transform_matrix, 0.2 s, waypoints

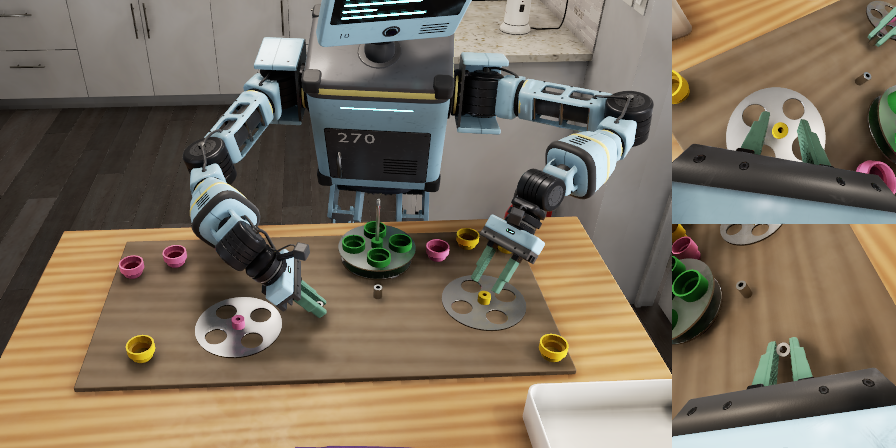R 635 -73 37, -12 66 -74, 99 16 -1, 17. L 556 254 67, 50 -44 -74, -65 -76 1, 40. Base. Camera 1614 87 920, -82 -10 -57, -12 99 -1
right matrix: -0.111 0.987 -0.119 0.635 0.735 0.162 0.659 -0.073 0.669 -0.014 -0.743 0.037; gripper: 0.017
left matrix: 0.571 -0.649 0.504 0.556 -0.475 -0.761 -0.442 0.254 0.670 0.013 -0.743 0.067; gripper: 0.040
base: 0.000 0.000 0.000

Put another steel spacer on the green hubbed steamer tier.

right matrix: -0.073 0.994 -0.084 0.618 0.739 0.110 0.664 -0.066 0.669 -0.014 -0.743 0.066; gripper: 0.000
left matrix: 0.570 -0.649 0.504 0.556 -0.475 -0.761 -0.442 0.253 0.670 0.012 -0.742 0.068
